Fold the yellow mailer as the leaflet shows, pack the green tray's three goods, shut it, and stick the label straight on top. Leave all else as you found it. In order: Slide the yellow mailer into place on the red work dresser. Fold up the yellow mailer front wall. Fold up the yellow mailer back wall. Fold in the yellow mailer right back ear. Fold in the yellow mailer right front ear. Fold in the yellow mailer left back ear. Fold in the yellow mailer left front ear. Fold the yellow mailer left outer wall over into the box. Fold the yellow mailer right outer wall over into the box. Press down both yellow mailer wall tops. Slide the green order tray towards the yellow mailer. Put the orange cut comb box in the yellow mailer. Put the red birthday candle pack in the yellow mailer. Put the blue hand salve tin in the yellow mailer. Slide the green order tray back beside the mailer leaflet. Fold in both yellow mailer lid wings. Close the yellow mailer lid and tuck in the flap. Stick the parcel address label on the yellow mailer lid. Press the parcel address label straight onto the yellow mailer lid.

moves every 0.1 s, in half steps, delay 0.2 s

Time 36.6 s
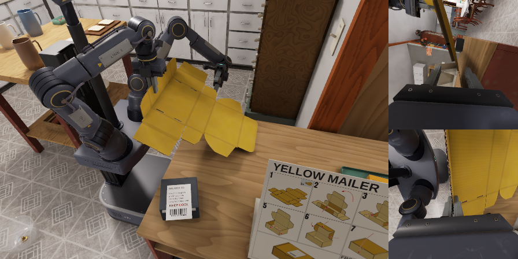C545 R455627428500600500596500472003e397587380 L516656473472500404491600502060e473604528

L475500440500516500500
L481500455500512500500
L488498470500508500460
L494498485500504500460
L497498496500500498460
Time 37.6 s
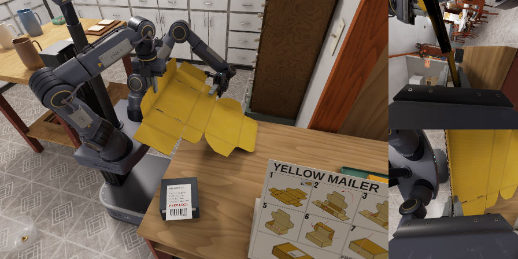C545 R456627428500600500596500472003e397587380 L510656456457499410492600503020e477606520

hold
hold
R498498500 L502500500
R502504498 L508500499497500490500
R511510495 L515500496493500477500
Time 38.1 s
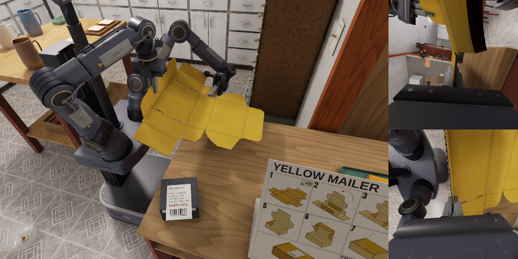C545 R456627428500600500596500473003e398588380 L510656456457498410491600503003e476605520

R521520493e522508489 L525498493489500462500
R532530490e530510486 L535496490486500450500
R538536489e532510486 L540496489483500443500
R538538489e530510490 L538496489483500443500
R538540489e532512490 L535500490483500443500
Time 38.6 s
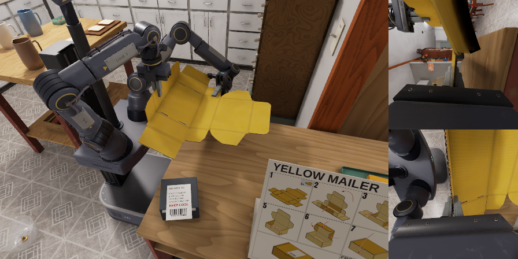C545 R460632427500600500596500473003e401589378 L515655454457502410514599496003e478607520

R538542489e532514488 L534502488483500443500
R540544487e534514488 L532506490483500443500
R540546487e536516488 L530508490483500443500
R540548489e536518488 L527512491485500444500
R540550489e538518489 L527514491485500444500
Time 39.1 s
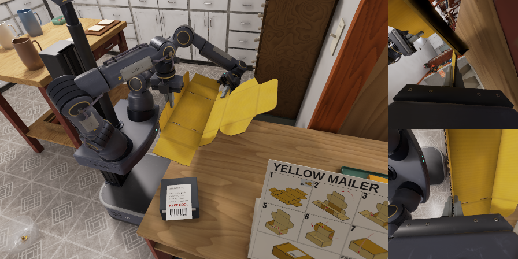C545 R471643424499600500596501473003e410592375 L525656451461509409559579482003e482611519

R540552489e538520489 L525520491483500443500
R538554489 L521526493483500443500
R535554490 L517528494484500448500
R529550492 L513526496486500454500
R523544493 L508524497489500462500
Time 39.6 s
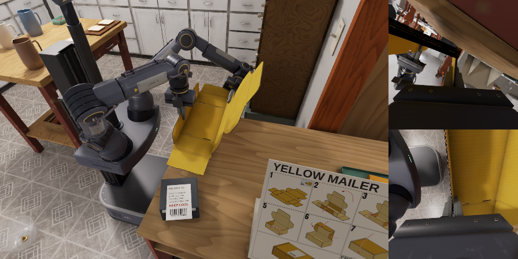C545 R482657420499600500596501473003e420597373 L533661449467514407589537474003e485615518

R515534496 L504520499492500471500
R506526499 L500516498495500479500
R502522500 L498516500496500485500
R500516500 L496512500497500492500
R500510500 L498506500499500494500
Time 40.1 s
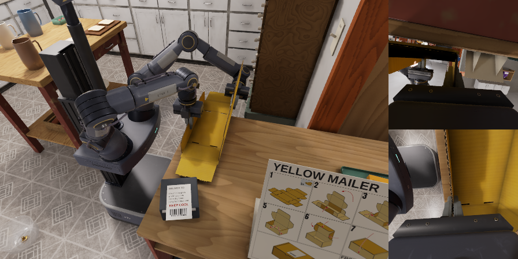C545 R488668419500600500596500472003e426601371 L535667449471516406596506472003e487617519

R498504500 L498502500
hold
R498502500
L498502500498500500500
R498502500500500500522
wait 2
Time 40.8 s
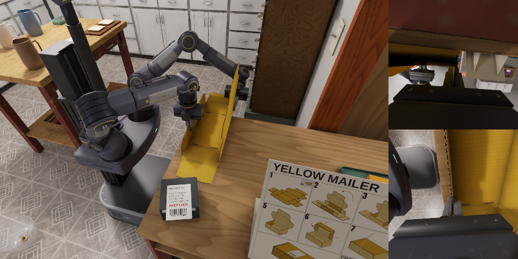C545 R488671419500600500596500472003e427601371 L535669449472517405596502472003e487618520

hold
hold
hold
R498494500
R496476503500504500500
R495454505500508500475
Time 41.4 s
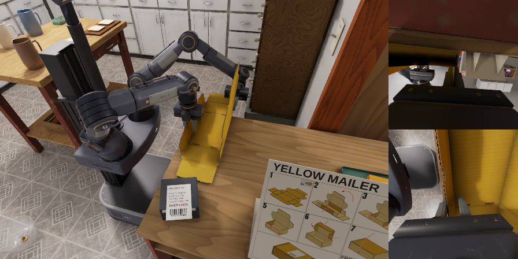C545 R488671419500600500596500472025e427601371 L535669449472516405596502472003e487618520

R496430500504520500500
R500420484512532501500e474488497
R515442447526550503500e469500476
R531476413538566505500
R539496394544574505500
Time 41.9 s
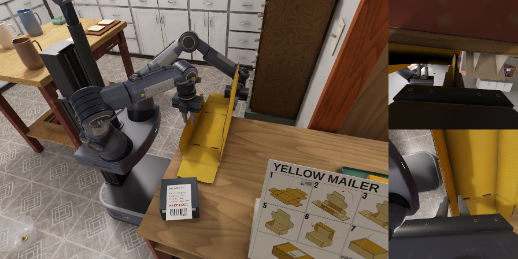C545 R488658418500600504591502459015e422598372 L535669449472515405596502472003e487618520

R542500390546578506500
R544504391546578506500
R546506393546576506500
R550512404544570505500
R558522421542562505500
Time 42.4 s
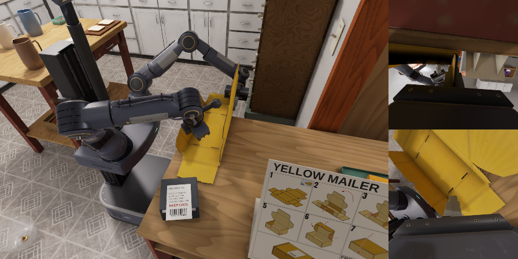C545 R498655393509592539548530418000e414602361 L535669449472516405596502472003e487618520

R571538448537550507500
R578552473532536506500e553568464
R573556499526524503500
R559552515518518500500
R538540535510510497500
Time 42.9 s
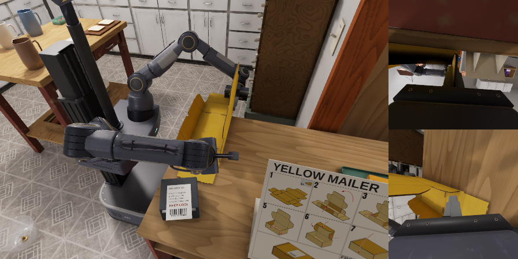C545 R515663375530575560502562422000e420615351 L535669449472516405596502472003e487618520

R514530546502504496500
R487522543499500494500
R466514528497500494500
R453508524491502493500
R448506528483504494500
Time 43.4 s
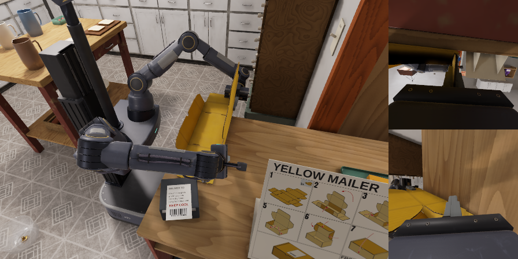C545 R523674382536569563497569428000e424620349 L535669449472516405596502472003e487618520

R449504536474506497500
R458502543468510500500
R471502553463512503500
R483500558461512507500
R496500562461514509500
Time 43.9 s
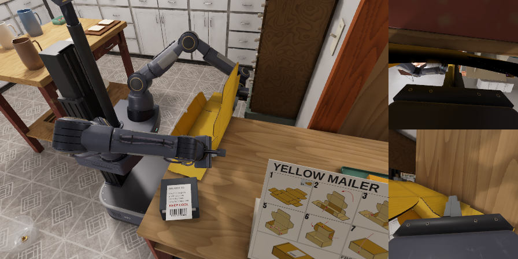C545 R511676390542577548495555417000e412606356 L535669448471516406596502471003e487618520

R509498560461516509500
R523498555463514507500
R536496549467512506500
R540498531477510505500
R538498519485506504500
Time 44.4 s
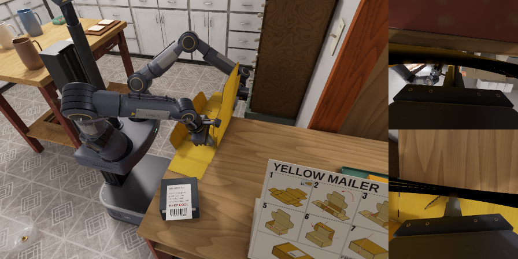C545 R511676405540591513481522404000e418595375 L535669449472516405596502471003e487618520

R522498505
R508498501498500500500
hold
hold
R504500502498500500500
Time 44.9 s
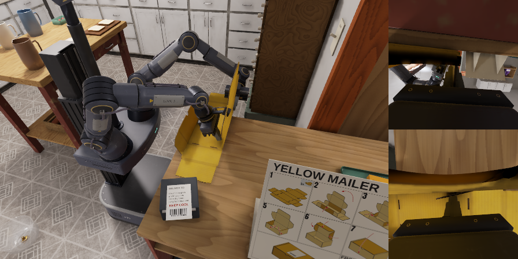C545 R518676409537593500476510403000e427596381 L535669449472516405596502472003e487618520

R506498503496502501500
R489496507498502504500e504502499
R463492509501500506500
R432490514503500508500
R410486511505500511500
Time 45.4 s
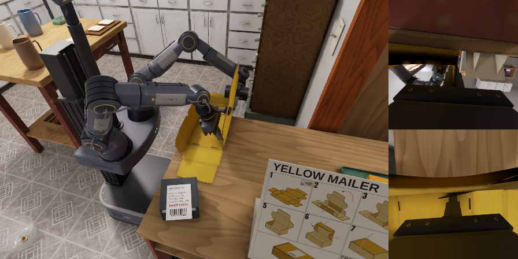C545 R518676410536593498475508403000e429596382 L535669449472516405596502472003e487618520

R412488481
R425492442500500500500
R439498412497500494500
R444500400497500490500
R441500404496500485500
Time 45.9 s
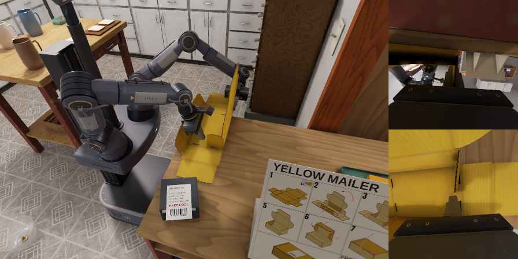C545 R499673406531595500475509404000e412590379 L535669449472516405596502472003e487618520

R435500423494500483500
R419502458493500479500
R405504488493500477500
R419506518493500479500
R444510531494500483500
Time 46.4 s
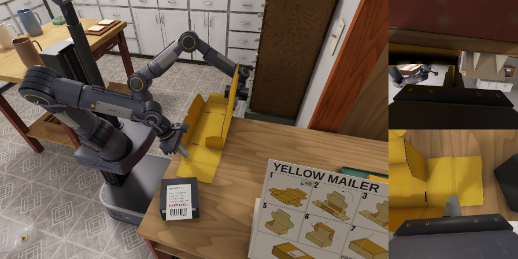C545 R482674385545589496476508403000e386586383 L535669449472516405596502472003e487618520

R480512544497500490500
R509514543
R530510538
R537502527502500500500
R543490509506498501500
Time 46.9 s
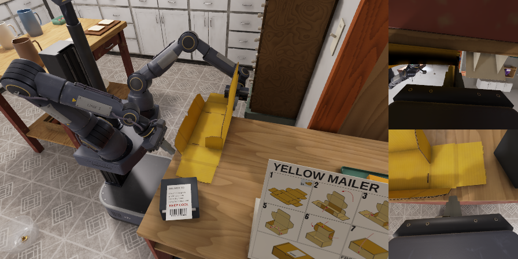C545 R472677393556583493477507403000e374585390 L535669449472516405596502472003e487618520

R548484500507496505500
R552480501509494509500
R553480513510492513500
R549484526510490517500
R542488537507488521500
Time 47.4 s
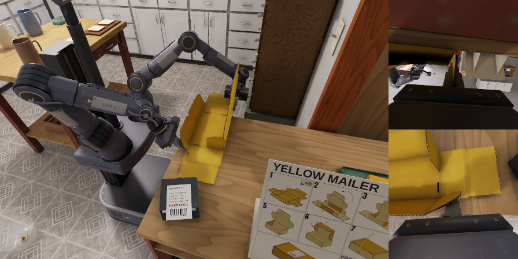C545 R483675396553585498479511403000e386586383 L535669449472516405596502472003e487618520

R532492546503482523500e576522469
R522496551499476522500
R511500556498476520500
R499506556498482518500
R488510547500494514500
